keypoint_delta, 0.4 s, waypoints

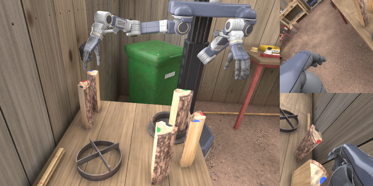R -220 330 853, 0 100 0, -53 0 -85, 51, tips 15 1 125, 15 91 126, 6 44 74, -10 40 66, -21 39 60. L 480 332 853, 0 100 0, -10 0 100, 96, tips 15 12 123, 21 -106 124, 4 -106 125, -13 -107 122, -28 -104 102. Base. Camera 586, 2 48 87, 100 -5 0

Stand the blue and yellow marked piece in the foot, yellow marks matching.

R500520499501500504497500497t500501500i500499500m500500500r500500500l500500500 L500500500500500500500500500 B500500500
